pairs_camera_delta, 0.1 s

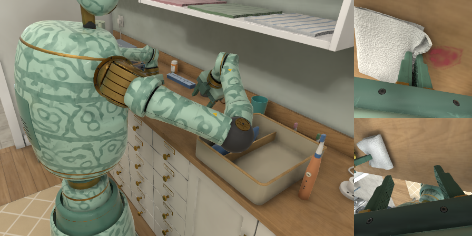R 90 -64 1055, -35 52 78, 50 81 -32, 70. L -98 -89 1315, 13 94 30, -59 -17 79, 5. Base. Camera 600, 3 -87 -49

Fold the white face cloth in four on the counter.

R: position x=+0 y=+0 z=+0 | L: position x=+1 y=+2 z=+0 rotation rx=+0.0 ry=-0.1 rz=+0.2 grip=-1 | base forward=+0 left=+0 turn_left=+0.0
